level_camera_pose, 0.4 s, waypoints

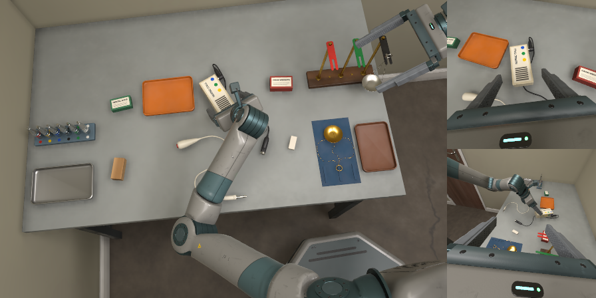R 312 896 497, -82 52 -25, -23 11 97, 128. L -63 1146 514, -30 78 55, 86 -3 50, 104. Camera 1227, -6 95 30, 100 6 0
R578724374418552475477511597128 L484787378470578555586497550104

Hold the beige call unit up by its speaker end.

L483793380470578555586498550091
